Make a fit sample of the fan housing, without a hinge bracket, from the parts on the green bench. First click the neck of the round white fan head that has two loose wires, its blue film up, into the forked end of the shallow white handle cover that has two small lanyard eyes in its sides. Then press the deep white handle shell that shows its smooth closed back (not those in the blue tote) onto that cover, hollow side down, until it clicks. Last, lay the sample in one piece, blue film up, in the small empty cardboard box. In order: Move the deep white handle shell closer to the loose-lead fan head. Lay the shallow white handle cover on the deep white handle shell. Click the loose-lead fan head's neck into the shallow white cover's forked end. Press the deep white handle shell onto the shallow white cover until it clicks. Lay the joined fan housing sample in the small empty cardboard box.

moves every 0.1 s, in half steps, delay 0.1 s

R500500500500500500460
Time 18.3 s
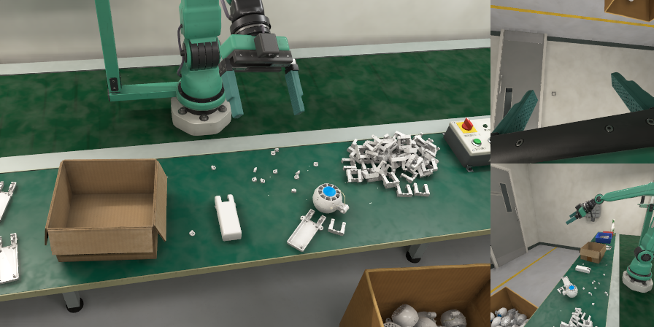C546 R522632408524552418588524541110

R499506502500496506460
R498518506500492516460
R494540513501480533476
R489564522499468552500
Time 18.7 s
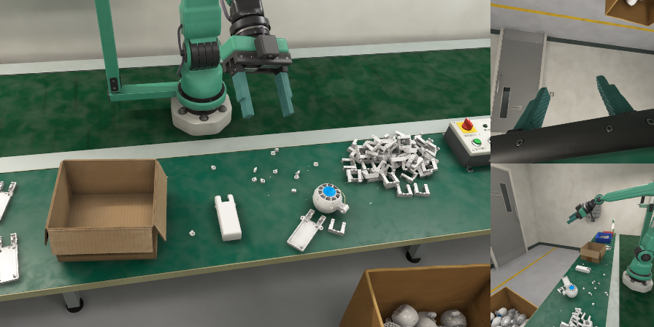C546 R522633408524552418587526542070

R485588529499454571500
R481606537500442585500
R480618541502432592500
R477622544503426593500
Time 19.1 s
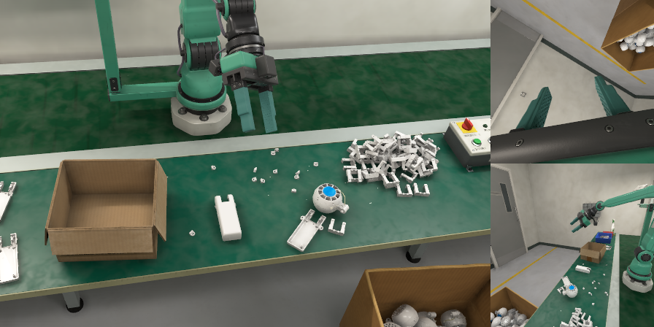C546 R520648414521562424553558562065

R479624545505422592500
R477624544506418587500
R479624545507414586500
R477622544508410582500
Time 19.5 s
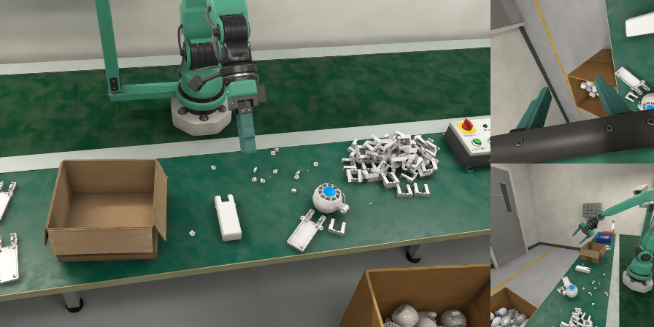C546 R516667420518573434494568573065

R479622545509406577500
R479622545510404573500
R479622545512400569500
R477622544514398566500
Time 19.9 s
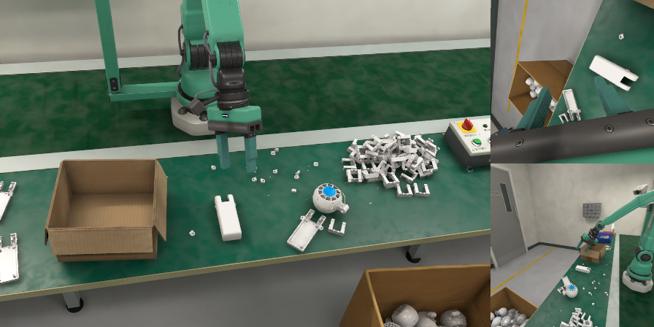C546 R513688428514583446430547554065

R479614542512402559500
R481604539513408549500
R485582532512426537500
R489558522509446526500
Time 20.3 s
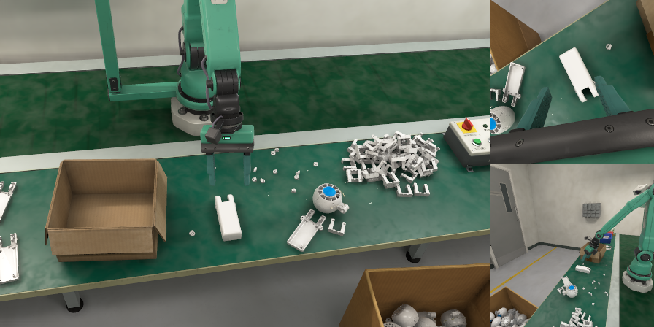C546 R509709436509592461400510500065

R491534513505468515500
R495516506502484507500
R499506502
hold
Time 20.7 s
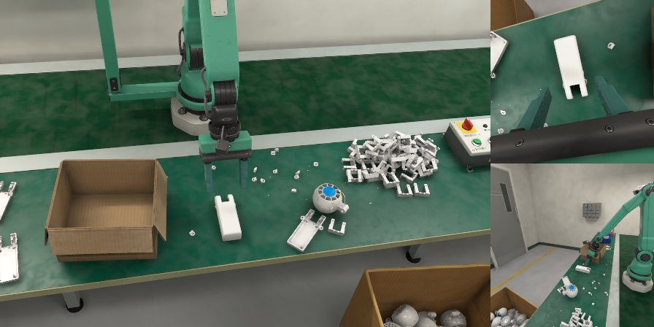C546 R508715438508594466402501481065

hold
hold
R501506496
R502514491
R505532483498500499500
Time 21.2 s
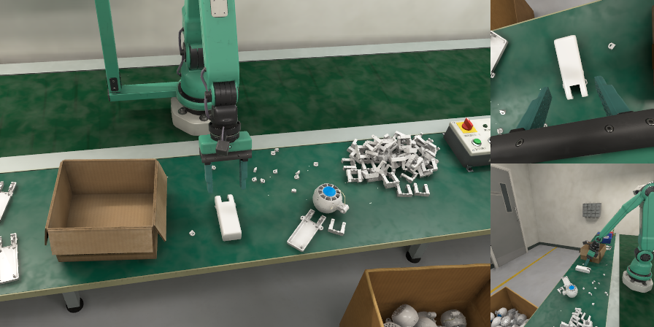C546 R508716438508594466402501481065

R506544476
R507558471497500500500
R506560468497500500500
R507556471
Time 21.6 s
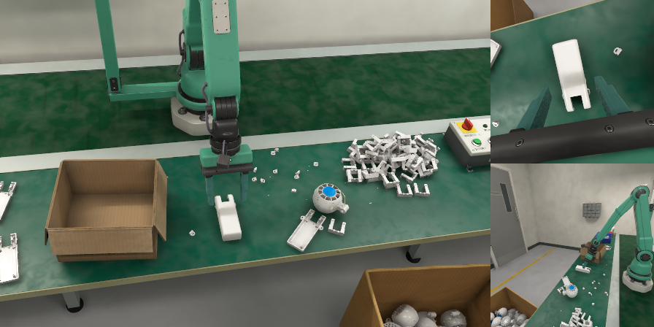C546 R509722434508593465402501481065

R507546477497500500500
R505534486
R502522491
hold
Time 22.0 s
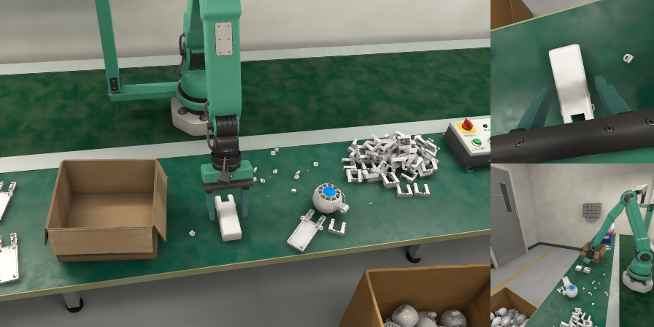C546 R510731430508593464402501480065

R501504498500500500500
hold
R500500500500500500460
R500500500500500500460
R500500500500500500460
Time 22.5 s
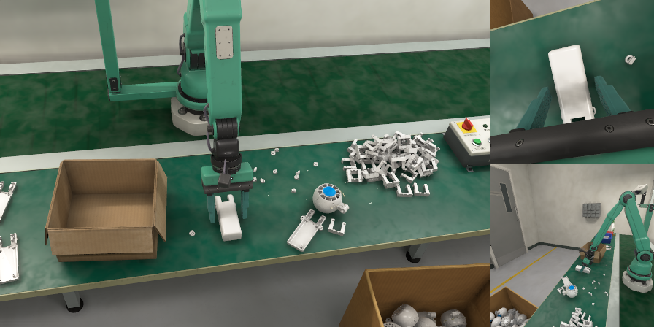C546 R510732430508593464402501480065

R500500500500500500460
R500500500500500500460
R500500500500500500490
R500500500500500500490
R500500500500500500490
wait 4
R500494500
R504488501500498500500
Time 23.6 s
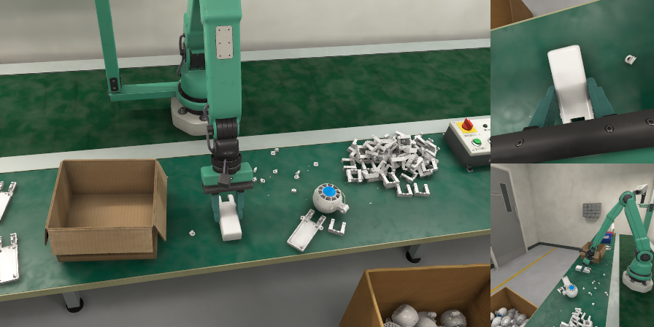C546 R510732430508593464402501480042

R517480505500494500500
R533478511500490500500
R555482516500484500500
R572488524500478500500
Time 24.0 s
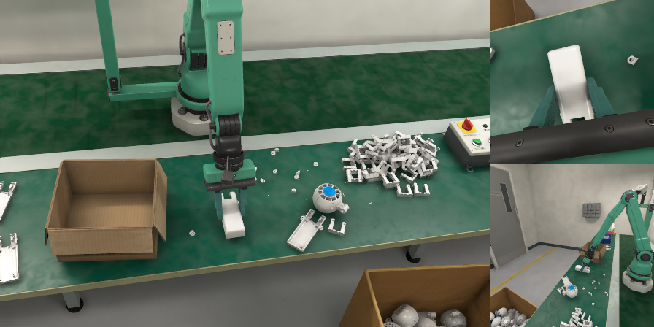C546 R512730430509593464403501478042

R580500525500476500500
R574510522500478500500
R555520516500484500500
R535522512500490500500
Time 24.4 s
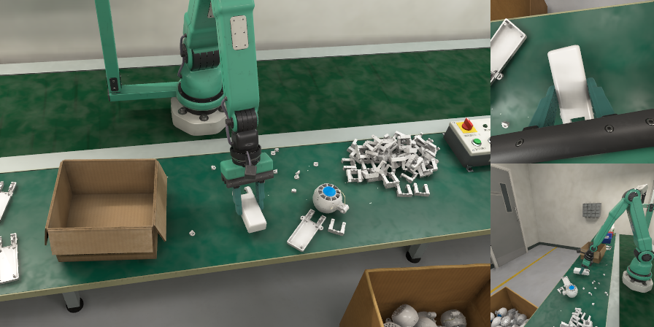C546 R524729434514593465406501465042

R517518507
R509512502500498500520
R503506503
hold
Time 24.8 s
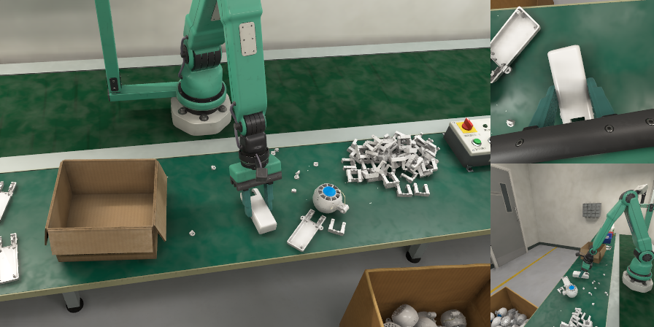C546 R528732435515593466408501461042

hold
hold
hold
R499492502
R498482506500502500500
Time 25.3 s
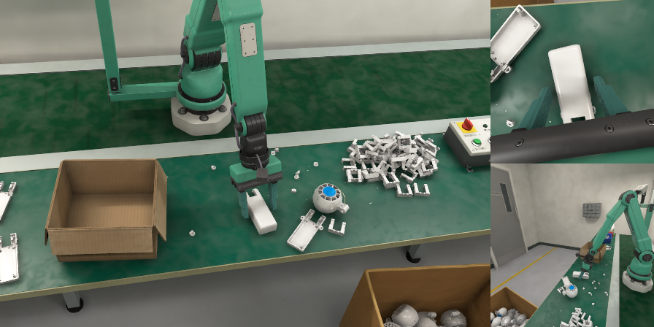C546 R528732435515593466408501461062

R501468508500506497500
R508458509501514493503
R527450503506532484500
R546452496511552475500
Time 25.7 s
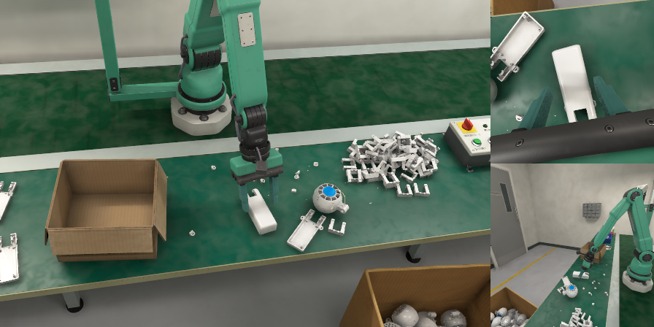C546 R529727437516593466406503466062

R569460486513572467500
R582472479516582461500
R589478474517586459500
R588482473519584461500
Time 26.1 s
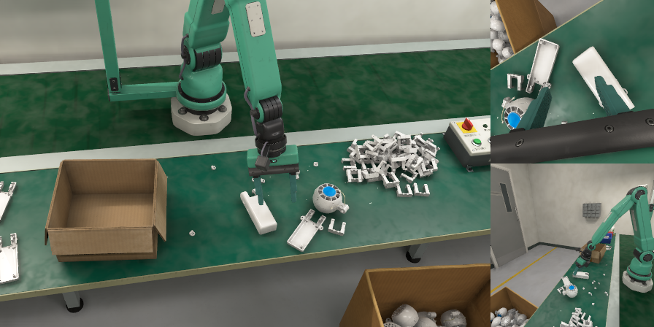C546 R540720434520592466403523507065

R572486478516570466500
R553490485511550475500
R534494492508530485500
hold
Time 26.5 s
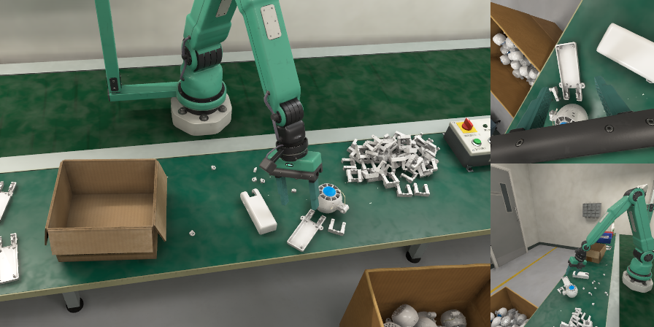C546 R551718430523591466419538545065

hold
hold
hold
R501506498503500503500
R504512495510500506500
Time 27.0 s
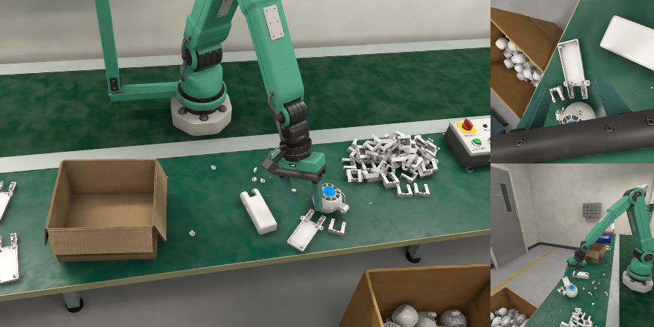C546 R552718430523591466421538548065

R506526490519500514500
R510536485528500519500
R513548479537500525500
R514554478540500527500
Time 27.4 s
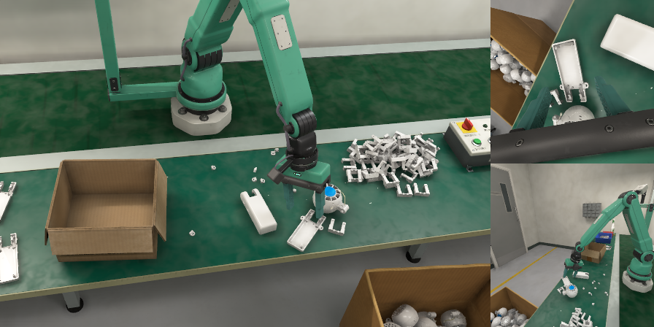C546 R554722428516596477419526552065

R512556481537500525500
R509552487528500519500
R505542491518500513500
R502530494
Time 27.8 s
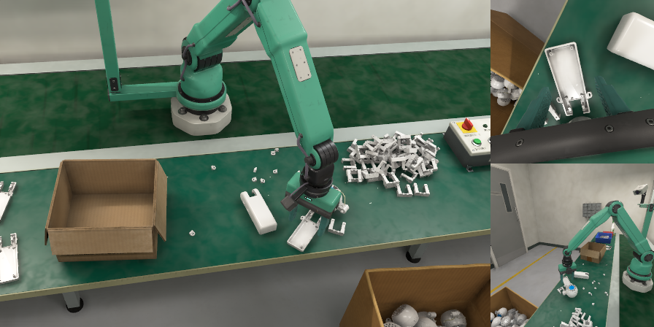C546 R555730425503600496417505555065

R503518497
R501510498500500500460
R500504500500500500460
R500500500500500500460
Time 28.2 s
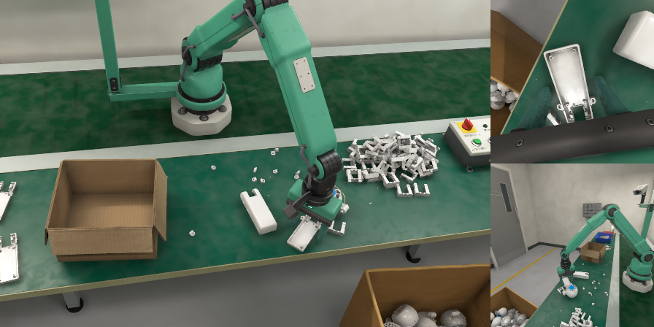C546 R556735425500600500417500555064

R500500500500500500460
R500500500500500500490
R500500500500500500490
R500500500500500500490
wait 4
R500492500
R500480500
R500462500
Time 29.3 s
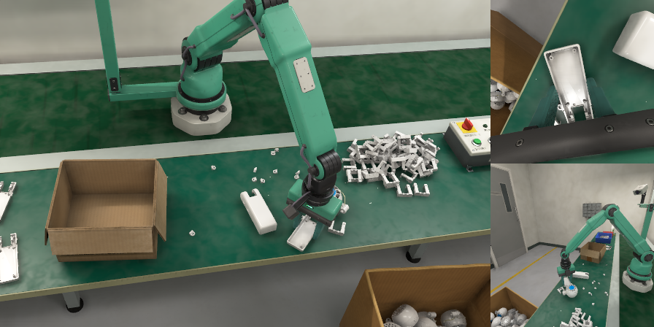C546 R556735425500600500417500555042

R500446500
R497432503500496500500
R495426506500490500500
R488436514500476500500
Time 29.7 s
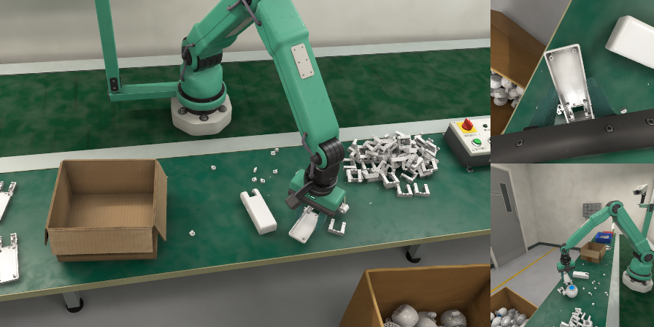C546 R556725425500600500416500554042

R479454524500460500500
R467478535502440501500
R459496544502426501500
R454510550502416501500
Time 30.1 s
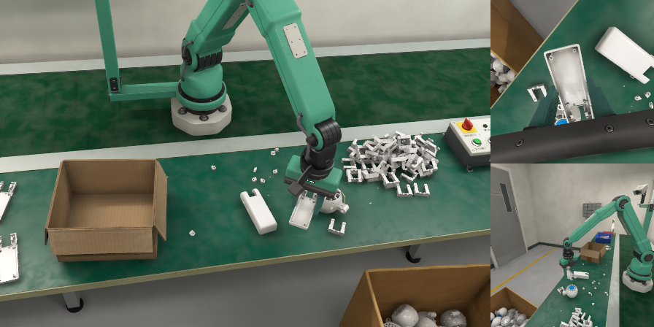C546 R553718428500600500407500537042

R452514551500414500500
R454514550500418500500
R459512544500428500500
R469508532500444500500
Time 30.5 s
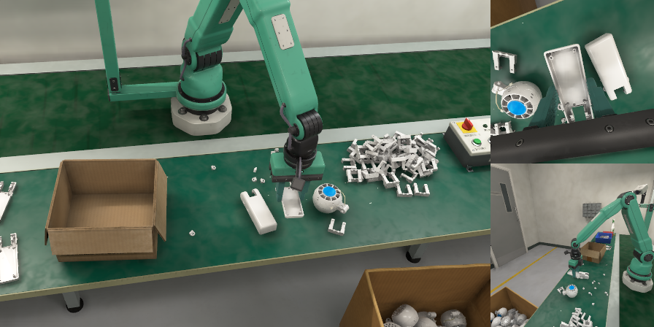C546 R544720438500600500401500483042

R480506523500462500500
R489504512502480501500
hold
hold
